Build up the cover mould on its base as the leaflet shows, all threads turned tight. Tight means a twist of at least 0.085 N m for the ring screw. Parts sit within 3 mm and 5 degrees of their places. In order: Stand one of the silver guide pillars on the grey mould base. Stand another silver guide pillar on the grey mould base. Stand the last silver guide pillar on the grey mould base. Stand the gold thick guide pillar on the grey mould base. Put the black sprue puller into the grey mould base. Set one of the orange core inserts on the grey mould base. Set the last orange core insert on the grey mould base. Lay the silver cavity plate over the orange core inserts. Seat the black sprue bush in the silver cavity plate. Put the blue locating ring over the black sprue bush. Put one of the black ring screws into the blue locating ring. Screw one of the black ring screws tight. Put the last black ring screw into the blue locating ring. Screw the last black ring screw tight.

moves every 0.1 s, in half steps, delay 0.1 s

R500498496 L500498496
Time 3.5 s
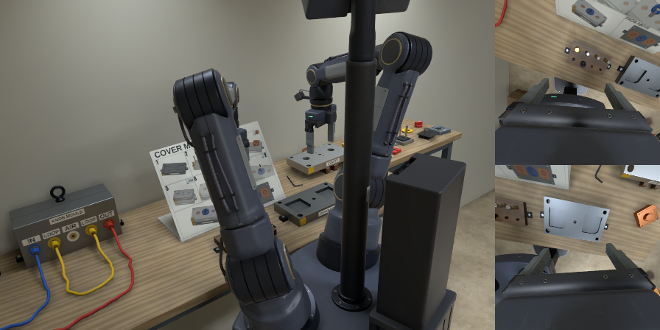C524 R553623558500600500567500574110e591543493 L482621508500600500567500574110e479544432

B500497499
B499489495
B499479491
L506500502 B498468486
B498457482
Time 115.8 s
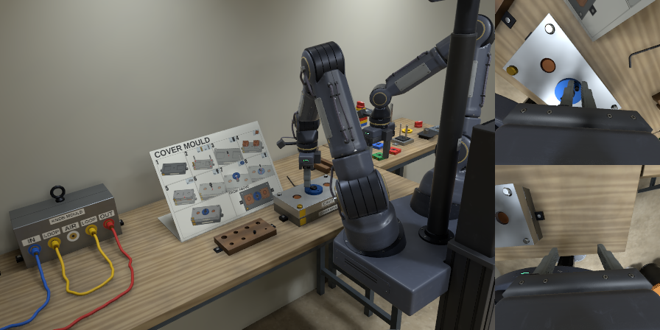C524 R606650580500600500584500555077e663543556 L543661566499600500521500598014e546548510

L505498504500608500500
L505498504500612500500
L506498502500614500500
L506498502500614500500
L507498501500612500500
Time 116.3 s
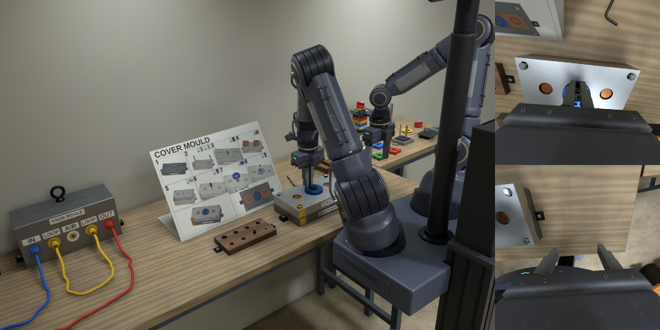C524 R606650580500600500584500555077e663543555 L544661567499600500588500547009e539549509

L506498500500602500500
L506498500500564500500
L503498500500528500500
hold
hold
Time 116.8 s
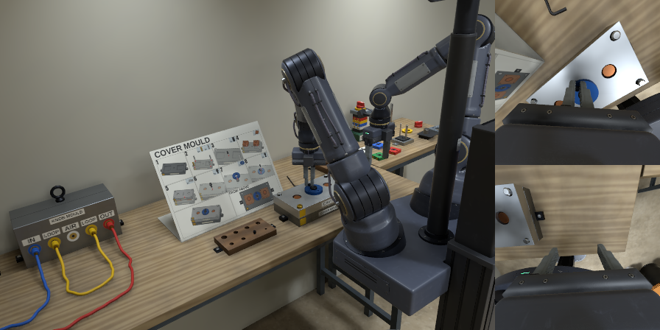C524 R606649580500600500584500555077e663543555 L545662567500600500598500479009e534551509

L501498498500502500510
L500498500500496500506
L498498499500458500500
L496498499500414500500
L494498498500390500500
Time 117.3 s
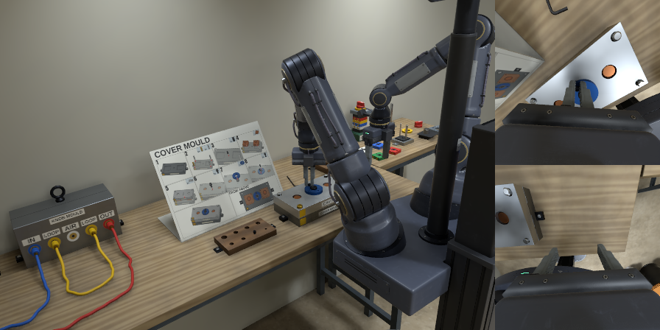C524 R606649580500600500584500555077e663543556 L545662567500600500599500488009e535551509

L494498498500386500500
L494498495502384501500
L495500493502386501500
L497500492500388500500
L498500493500398500486
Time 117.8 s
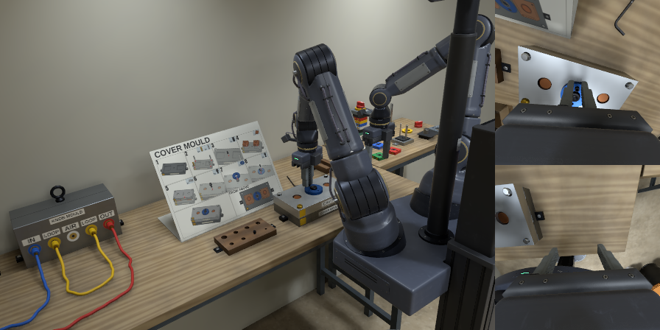C524 R606650580500600500584500555077e663543556 L543661567499600500565500576015e542548510

L500498494500432500500
L501498496500476500500
L501498498500536500500
L503498503500584500500
L505498504500612500500
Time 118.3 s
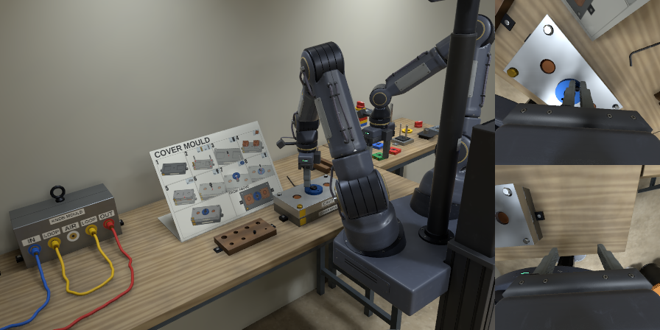C524 R606650580500600500584500555077e663543556 L543661566500600500529500596009e546548510

L505498504500614500500
L506498502500614500500
L507498501500614500500
L507498501500612500500
L507498498500604500510
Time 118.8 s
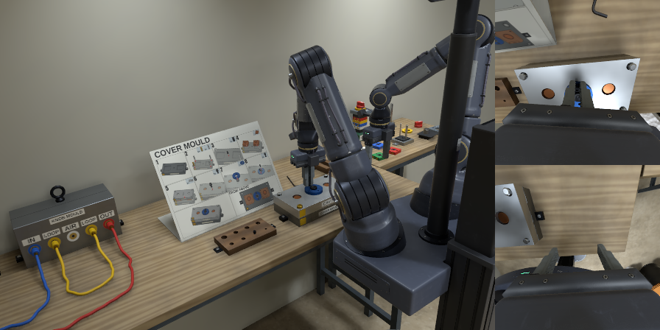C524 R606650580500600500584500555077e663543555 L544661567499600500596500528009e538550509

L504498498500570500505
L501498498500522500500
L498498499500462500500
L497498497500416500500
L495498496500390500500
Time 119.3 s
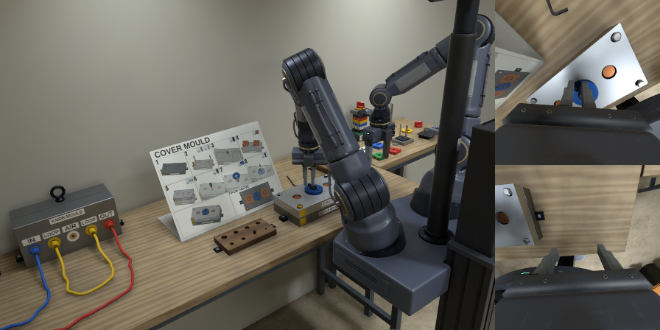C524 R606649580500600500584500555077e663543555 L545661567500600500599500488014e535551509

L494500498500386500500
L494500495500384500500
L495500493500386500500
L497498492500390500500
L498498493502396501486
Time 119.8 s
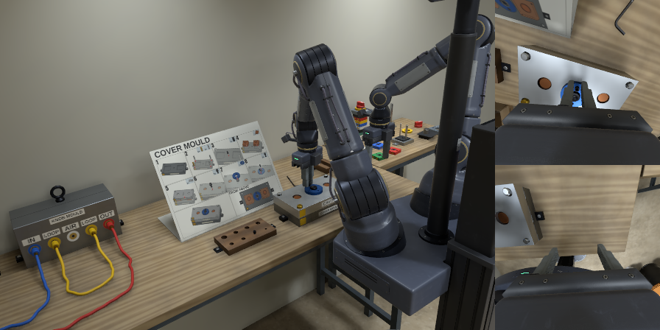C524 R606650580500600500584500555077e663543556 L543661566500600500565500576014e542549510

L500498494502434501500
L501500496500478500500
L502500501500538500500
L503500503500586500500
L505500504500610500500
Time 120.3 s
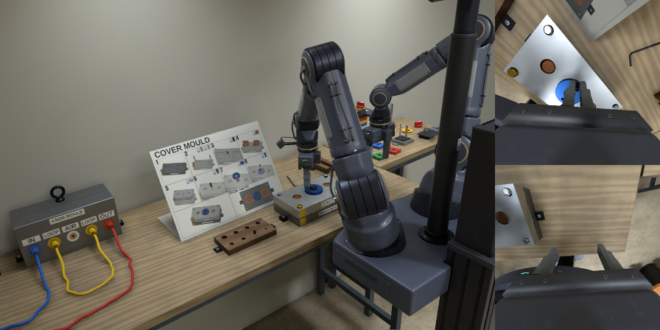C524 R606649580500600500584500555077e663543556 L543661566499600500530500595009e546548510

L505500504498614499500
L506500502498614499500
L507500501500612500500
L507500501500612500500
L507500498500604500510
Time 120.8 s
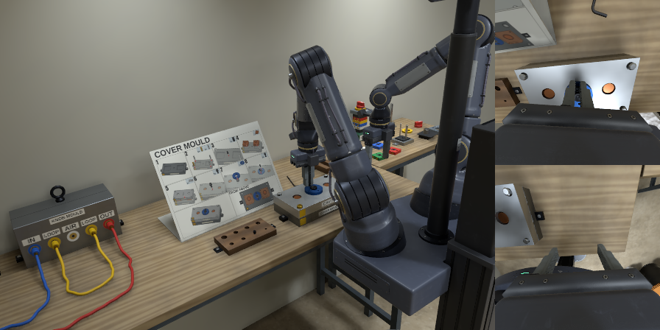C524 R606650580500600500584500555077e663543556 L544661567500600500596500528009e538550509

L504500498500570500505
L501500498500522500500
L498500499500462500500
L496498499500414500500
L496498499503390500500
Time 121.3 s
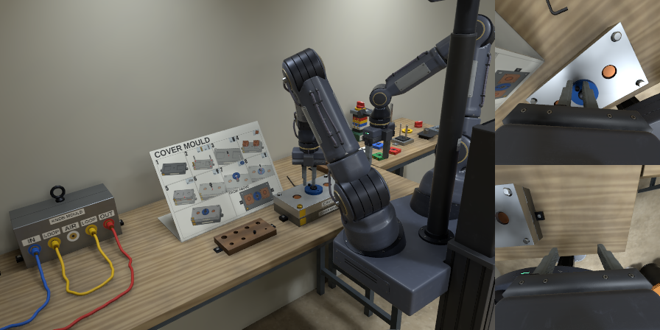C524 R606650580500600500584500555077e663543556 L545662567499600500599501488015e535551509

L495498496502386501500
L495498493500386500500
L495498493500386500500
L495500493501388498500
L498500493500398500486
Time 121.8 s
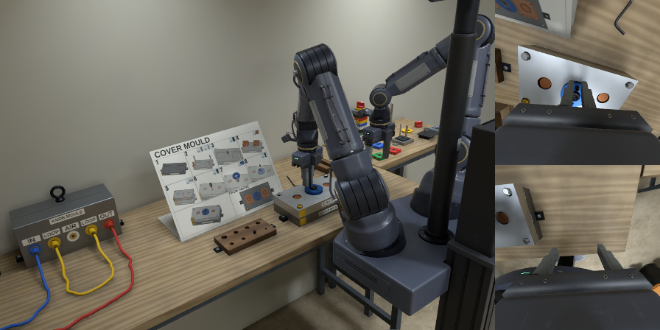C524 R606650580500600500584500555077e663543556 L543661567500600500565501576014e543548510

L500498494500430500500
L500498497502478501500
L501500498502538501500
L503500503500586500500
L505500504498608499500
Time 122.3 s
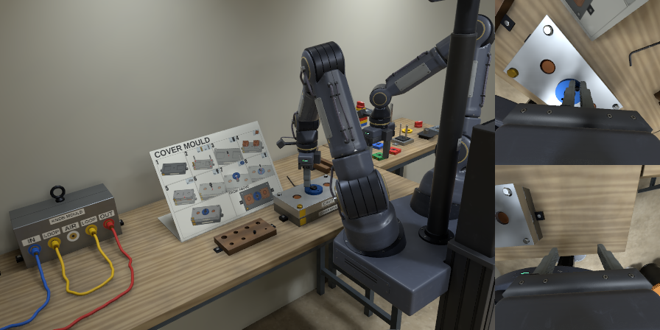C524 R606649580500600500584500555077e663543556 L543661566499600500531500595009e546548510

L506500502500614500500
L506500502500616500500
L507500501500614500500
L508500499500610500500
L507500498500602500500
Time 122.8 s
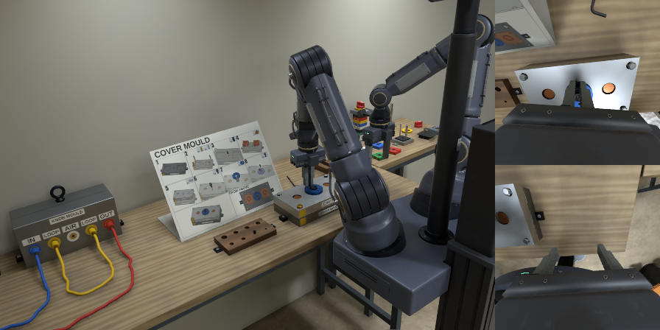C524 R606650580500600500584500555077e663543556 L544661567500600500596500527009e538550509

L504500498500564500500
L503500497500526500500
hold
hold
L501498498500502500510
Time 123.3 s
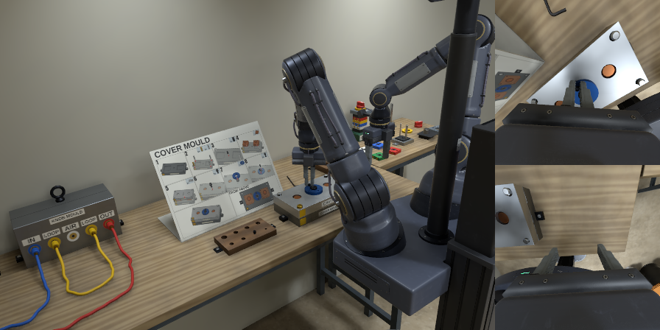C524 R606650580500600500584500555077e663543555 L545661567500600500598500479009e534551509

L501498498500496500505
L498500499500458500500
L496500499500416500500
L494498498500392500500
L494498498500388500500
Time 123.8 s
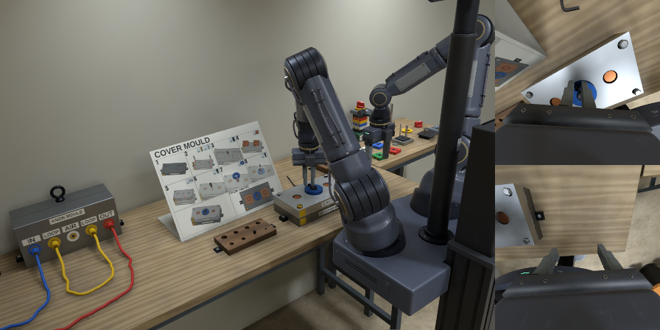C524 R606649580500600500584500555077e663543555 L544662567500600500600500507014e536550509

L495498496500386500500
L495498493500388500500
L497498492502388501500
L498500493502398501487e521494500
L500500494500432500500
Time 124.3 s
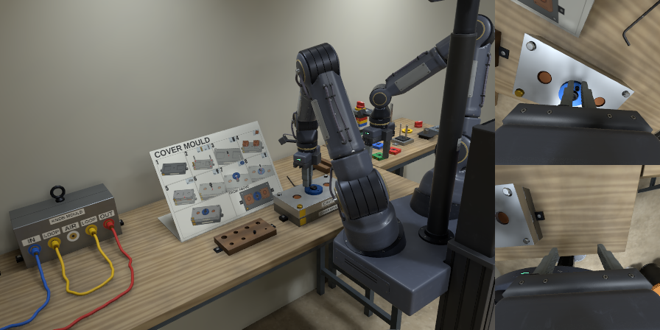C524 R606650580500600500584500555077e663543556 L543661566500600500549500587014e544548510

L500500497500476500500
L502498501500536500500
L503498503500584500500
L505498504501610498500
L506498502500616500500
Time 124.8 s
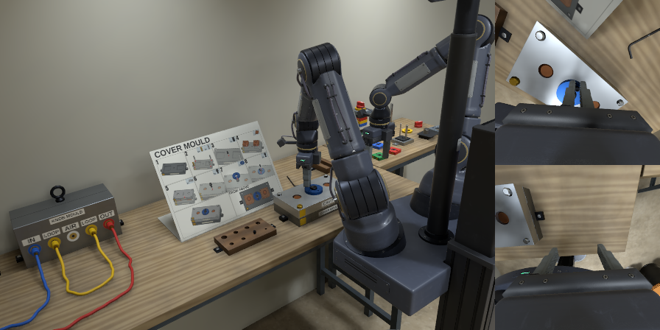C524 R606650580500600500584500555077e663543555 L543661566499600500546501589009e543548510

L506498502500614500500
L507498501500612500500
L508498499500610500500
L507498498498604499510
L504498498498570499505
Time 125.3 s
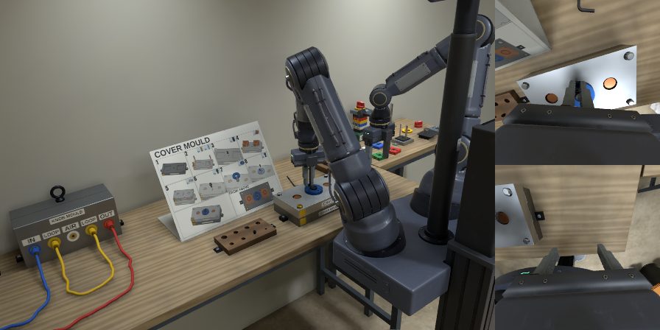C524 R606650580500600500584500555077e663543555 L544661567499600500600501509009e536551509

L503498497500524500500
L498498499500464500500
L496498499500416500500
L494500498500390500500
L495498496500386500500
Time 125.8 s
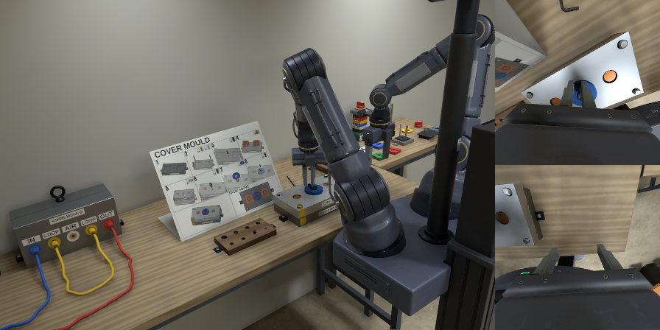C524 R606649580500600500584500555077e663543555 L544661567500600500600500507014e535551509

L494498495500384500500
L494498495502386501500
L497500492502388501500
L499500492500398500486
L500500494500432500500
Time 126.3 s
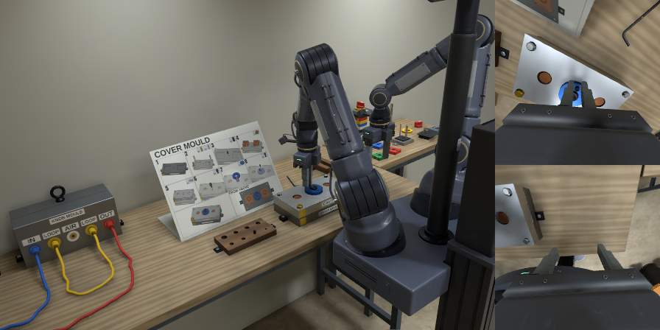C524 R606650580500600500584500555077e663543555 L543661566499600500548500587014e543548510

L500498497500478500500
L500498500500538500500
L503498503500586500500
L505498504500608500500
L505498504500614500500
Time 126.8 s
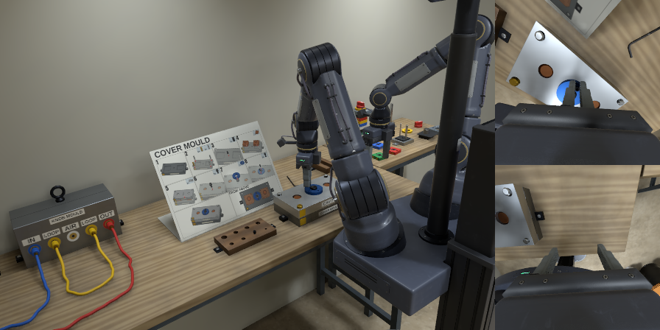C524 R606650580500600500584500555077e663543555 L543661566500600500547500588009e543548510

L506498502500614500500
L507498501500612500500
L507498501500610500500
L507498498500604500510
L504498498500570500505
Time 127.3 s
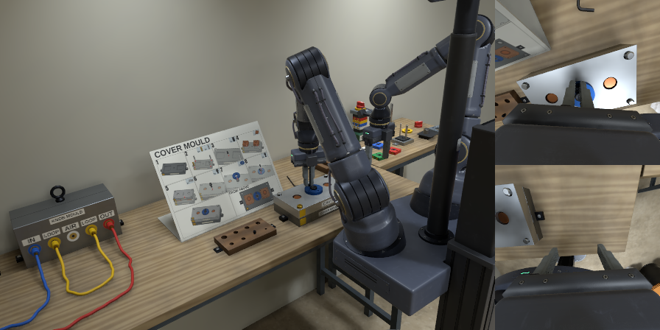C524 R606650580500600500584500555077e663543555 L544661567499600500600501509009e536551509

L501498498500522500500
L498498499500462500500
L497498497500414500500
L494498498500390500500
L494498498500386500500
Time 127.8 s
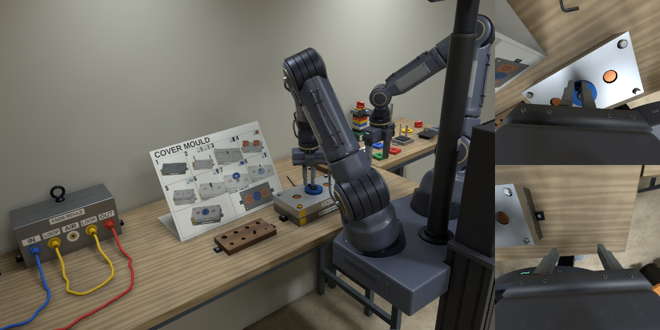C524 R606650580500600500584500555077e663543555 L544661567499600500600501506014e536551509

L495500496500388500500
L495500493500386500500
L497500492502388501500
L497498492502398501487
L500498494500432500500
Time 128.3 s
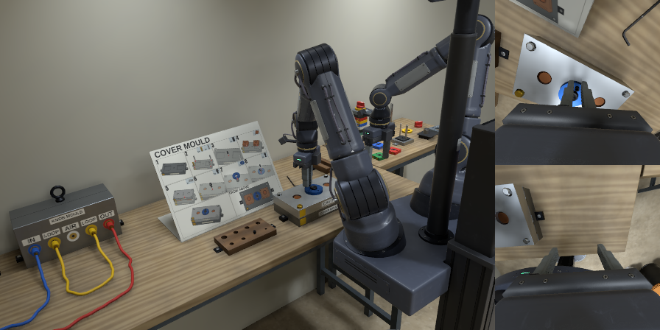C524 R606650580500600500584500555077e663543555 L543661566500600500549500587014e544548510

L500500497500476500500
L503500500500536500500
L503500503500584500500
L505500504500608500500
L506500502500614500500
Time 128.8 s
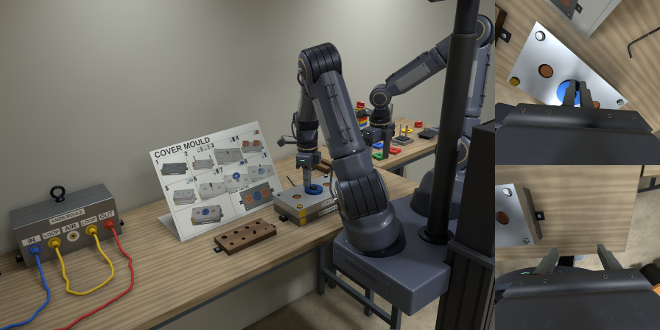C524 R606650580500600500584500555077e663543555 L543661566499600500546501589009e544548510

L506498502500618500500
L507498501498614499500
L507498501498610499500
L507498498500604500500
L504498498501568498500
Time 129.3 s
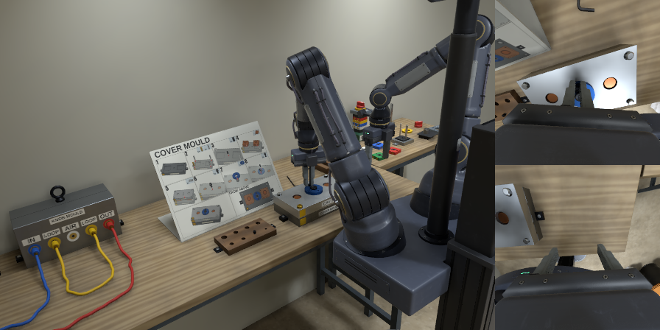C524 R606650580500600500584500555077e663543555 L544661567499600500600501509009e536551509

hold
L501498498500504500500
hold
hold
L501498498500502500510
L501498498500496500505
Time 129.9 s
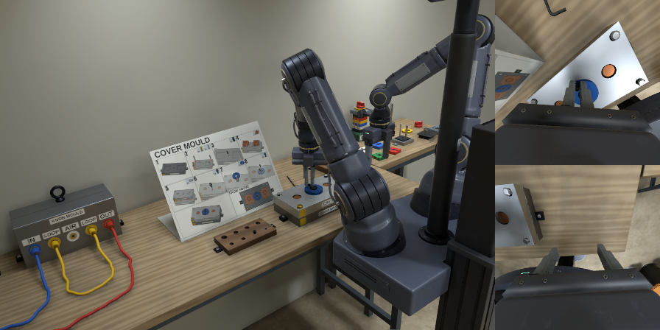C524 R606650580500600500584500555077e663543555 L545661567500600500598500479009e534551509

L498498499500458500500
L496498499500416500500
L494498498500392500500
L494500495500386500500
L494500495500388500500
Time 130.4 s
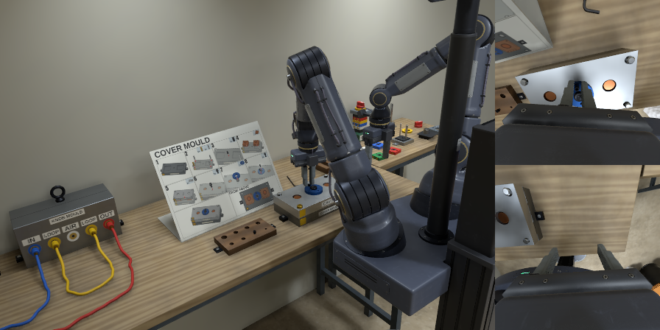C524 R606650580500600500584500555077e663543555 L544661567500600500593500536014e537550509

L495500493502386501500
L498498493502388501500
L498498493500398500486
L500498494500432500500
L500500497500476500500
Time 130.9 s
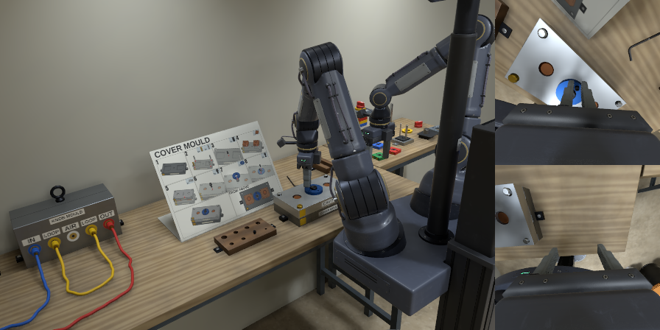C524 R606650580500600500584500555077e663543555 L543661566500600500526500597014e545548510

L501500498500536500500
L502500501500584500500
L505498504500610500500
L505498504500614500500
L506498502500612500500
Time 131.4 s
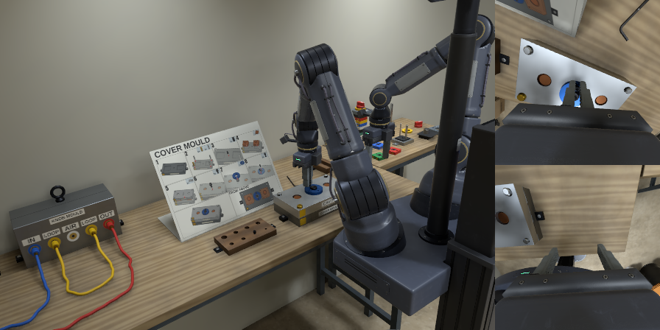C524 R606650580500600500584500555077e663543555 L543661567499600500571501570008e542549510

L506498502500612500500
L507498501500614500500
L507498501500602500510
L506498500500568500506
L503498500500522500500
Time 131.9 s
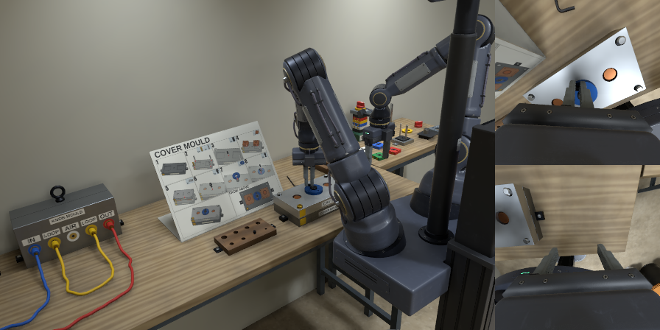C524 R606649580500600500584500555077e663543555 L545662567499600500599501484008e535551509

L498498499500462500500
L496498499500414500500
L494498498501392498500
L495498496501386498500
L495500493500386500500
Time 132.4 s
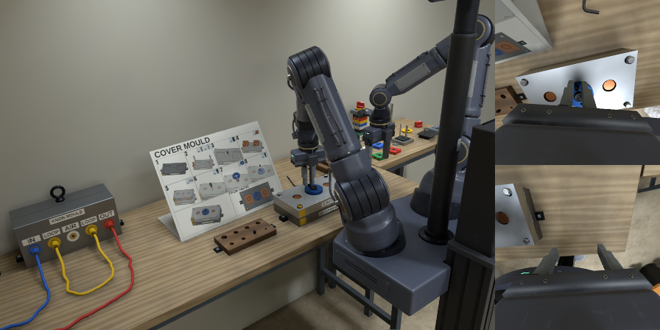C524 R606650580500600500584500555077e663543555 L544661567500600500593500536014e538550509

L495500493500388500500
L497500492500390500500
L498498493500396500486
L500498494500432500500
L500498497502476501500
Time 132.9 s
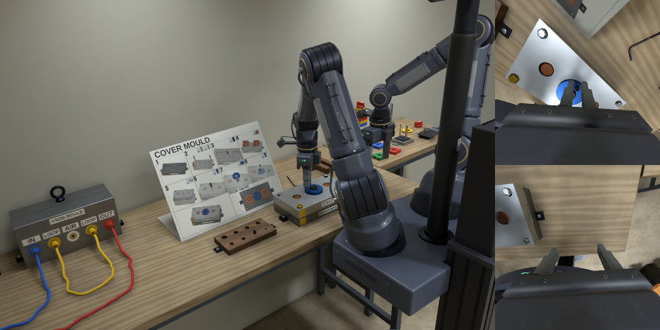C524 R606650580500600500584500555077e663543555 L543661566500600500526500597014e545548510

L500500500500538500500
L503500503500584500500
L505500504500608500500
L506500502500612500500
L506500502500612500500
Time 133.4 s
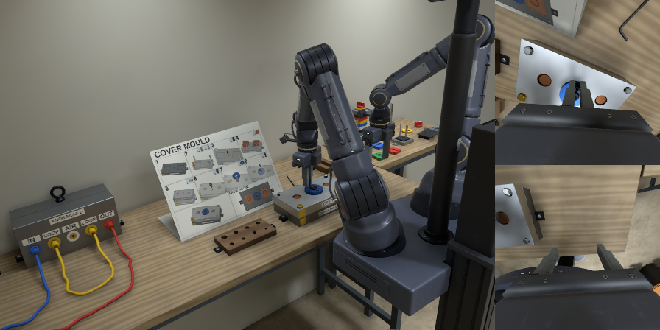C524 R606650580500600500584500555077e663543555 L543661567500600500571500570009e542549510

L507500501500614500500
L507500501500612500500
L507500498500606500510
L504500498500568500505
L501498498500524500500
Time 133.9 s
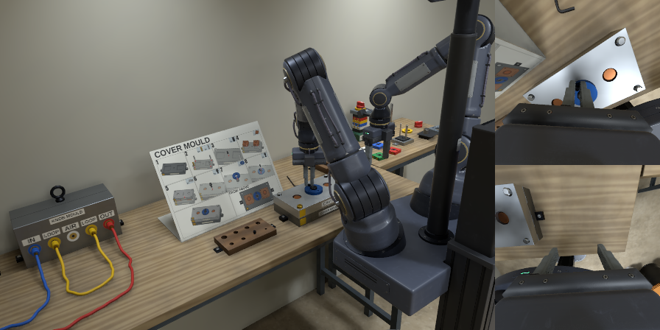C524 R606650580500600500584500555077e663543555 L545661567500600500599500483009e535551509

L498498499500462500500
L496498499500414500500
L494500498500390500500e520494504
L495500496500388500500
L494500495500386500500
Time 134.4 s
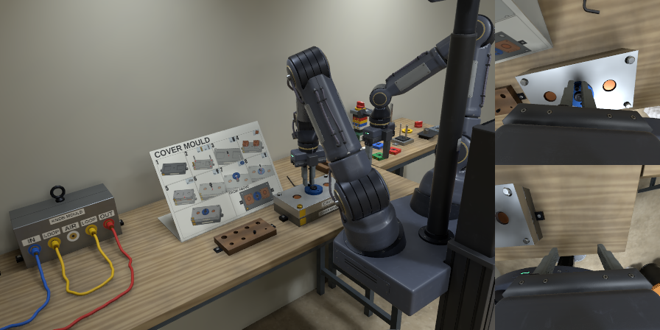C524 R606650580500600500584500555077e663543555 L544661567500600500593501536014e537550509

L497498495500388500500
L498498493502388501500
L498498493502398501486
L498498493500430500500
L500500497501476498500
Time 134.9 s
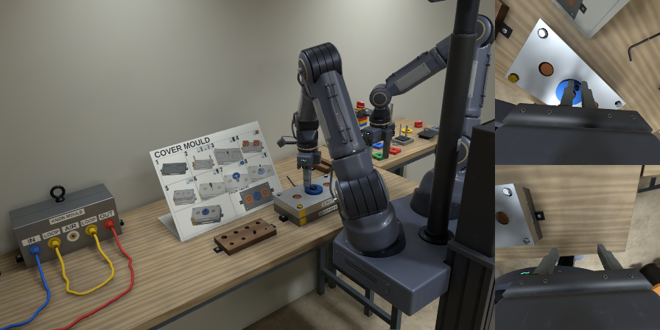C524 R606649580500600500584500555077e663543555 L543661566499600500526500597013e545548510

L502500501500538500500
L503500503500586500500
L505500504500610500500
L506500502500614500500
L506500502500616500500
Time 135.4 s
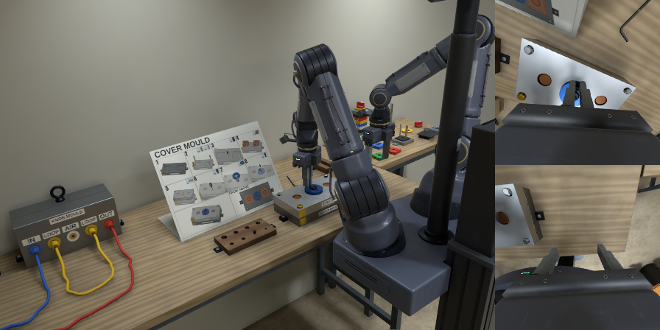C524 R606650580500600500584500555077e663543555 L543661567499600500570501571008e542549510

L507500501500616500500
L507500501500610500500
L507500498500602500500
L504500498500566500500
L501500498500528500500
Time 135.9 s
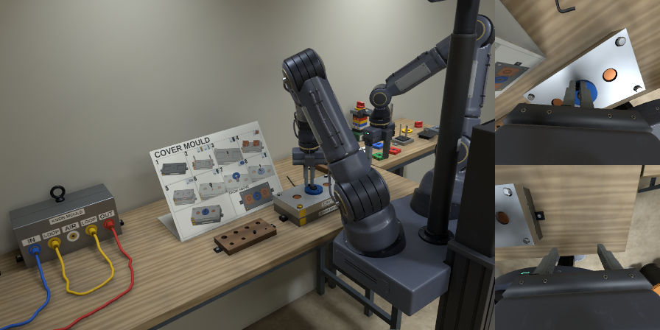C524 R606650580500600500584500555077e663543555 L545661567499600500599501484008e534551509

L501500498
hold
L501500498500500500510
L501500498500502500506
L501500498500496500500
L498500499500458500500
L496498499501416498500
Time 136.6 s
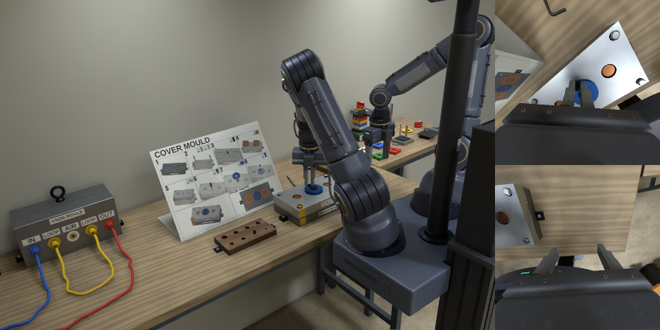C524 R606650580500600500584500555077e663543555 L545661567499600500598501479017e534552509

L494498498501390498500
L494498495500386500500
L494498495500388500500
L495498496502386501500
L498498493502388501500
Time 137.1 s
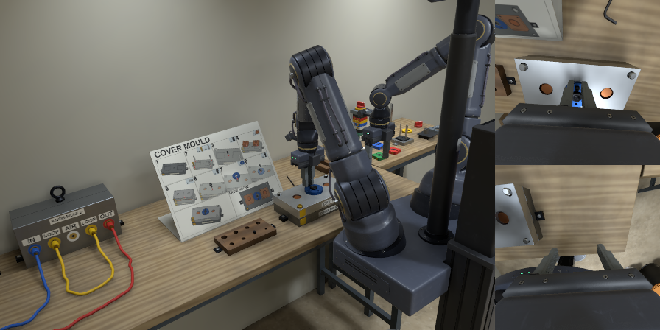C524 R606650580500600500584500555077e663543555 L543661567500600500579500562014e540549509

L499500492500396500486
L498500493500430500500
L498500496500476500500
L500498500500538500500
L503498503500586500500
